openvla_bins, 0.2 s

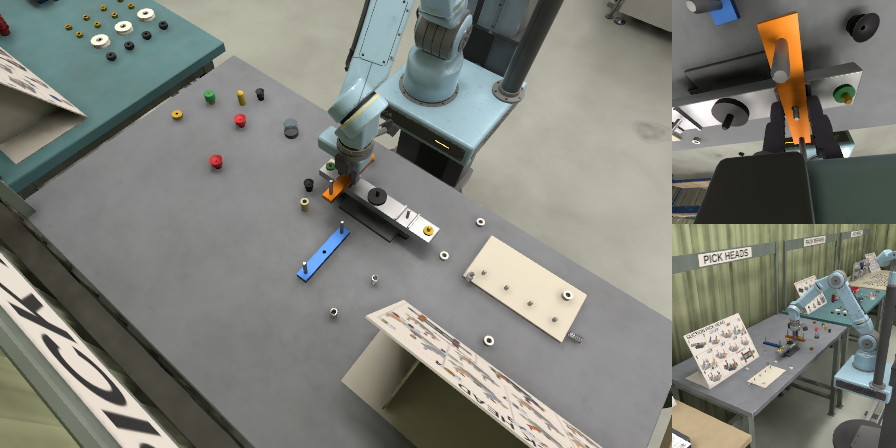R 35 -98 864, 0 50 87, -78 -55 31, 23. Base. Camera 775, 1 -50 -86

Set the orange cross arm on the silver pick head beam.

128 129 129 128 128 128 0 128 128 128
